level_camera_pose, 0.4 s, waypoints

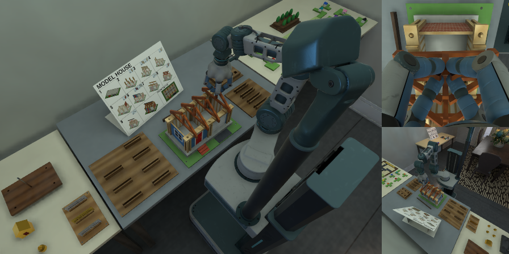R 117 787 745, -1 100 -1, -8 -1 -100, 11, tips 0 -14 157, 15 0 156, 0 15 157, -16 0 156. Base. Camera 1819, 0 82 57, 100 0 0
R529697436499600499492499400011t500500500i500500500m500500500r500500500 B500500500

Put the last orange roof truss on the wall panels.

R530700436499600498491498400000t500511494i484500491m500482490r516500491
